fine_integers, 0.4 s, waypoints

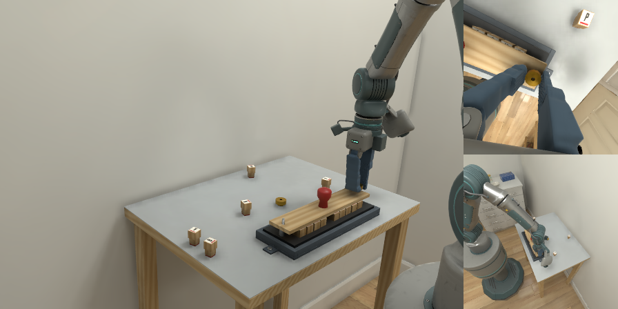R 393 -317 65, 1 0 -100, 3 -100 0, 27. Camera -35 643 494, 63 -70 -34, -74 -67 2
39311,-31656,6538,31393,422,120,2656

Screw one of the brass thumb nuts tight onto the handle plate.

38823,-31623,6494,30950,-5115,-77,0
